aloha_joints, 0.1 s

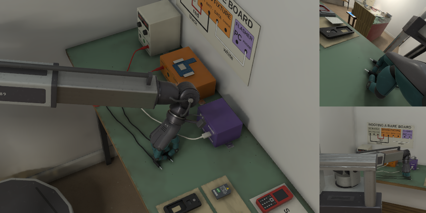R joints 36 78 270 -24 -106 152, 527 -467 845, 0 -15 -99, -99 11 -2, 0, tips 18 36 104, 19 58 104, 6 36 87, -9 31 78, -18 32 70. Torso joints 702. Camera -9 -1044 1994, 44 50 -75, 74 -67 -1
[0.634, 1.356, 0.270, -0.427, -1.845, 2.659, 0.00, 0.018, 0.036, 0.104, 0.019, 0.058, 0.104, 0.006, 0.036, 0.087, -0.009, 0.031, 0.078, -0.018, 0.032, 0.070, 0.702]

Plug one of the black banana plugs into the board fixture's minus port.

[0.633, 1.357, 0.270, -0.428, -1.848, 2.658, 0.00, 0.018, 0.041, 0.101, 0.020, 0.051, 0.100, 0.006, 0.034, 0.083, -0.009, 0.030, 0.074, -0.016, 0.031, 0.066, 0.702]
